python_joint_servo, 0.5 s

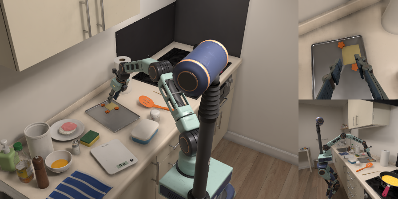R joints 26 53 7 64 6 38 157, 742 -243 84, 44 -2 -90, -5 -100 -1, 39. Torso joints 349. Base. Camera -474 977 1194, 51 -66 -55, -79 -61 0
arm.servo_j([0.451, 0.924, 0.124, 1.124, 0.097, 0.667, 2.735])
arm.gripper.move(0.039)
torso.move(0.349)
base.move(0.000, 0.000, 0.000)

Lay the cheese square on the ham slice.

arm.servo_j([0.388, 1.048, 0.062, 1.023, 0.103, 0.625, 2.823])
